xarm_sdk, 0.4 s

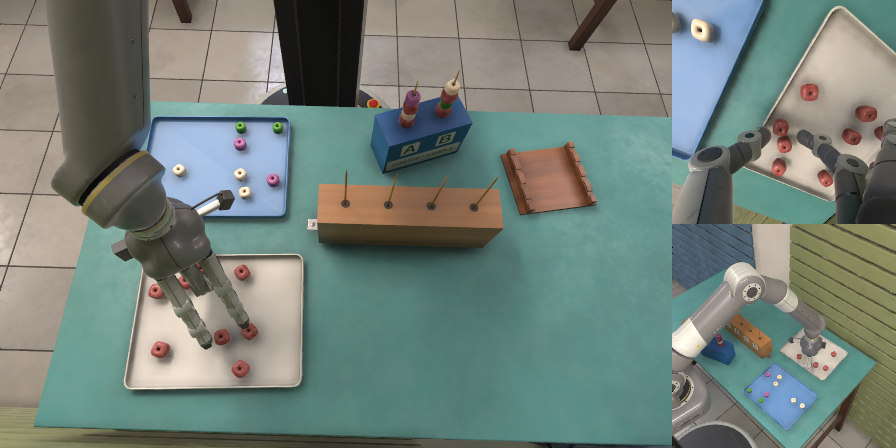R 650 -67 856, 4 3 -100, 78 63 5, 34, tips 0 -30 176, 30 124 157, 0 27 178, -30 125 157. Base. Camera 797 184 1512, -36 -5 -93, -17 98 1
arm.set_servo_cartesian([650.3, -67.2, 856.2, 177.3, 0.3, 128.8])
arm.set_gripper_position(189)
arm.move_thumb(0.0, -29.8, 176.3)
arm.move_index(30.3, 124.3, 157.3)
arm.move_middle(0.0, 27.5, 178.5)
arm.move_ring(-30.3, 124.8, 156.9)
base.move(0.0, 0.0, 0.0)

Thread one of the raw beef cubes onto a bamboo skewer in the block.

arm.set_servo_cartesian([652.8, -64.8, 842.5, 177.6, -0.2, 132.9])
arm.set_gripper_position(190)
arm.move_thumb(0.0, -29.9, 176.2)
arm.move_index(30.3, 123.9, 157.6)
arm.move_middle(0.0, 27.8, 178.4)
arm.move_ring(-30.3, 124.4, 157.4)
base.move(0.1, 0.0, 0.0)
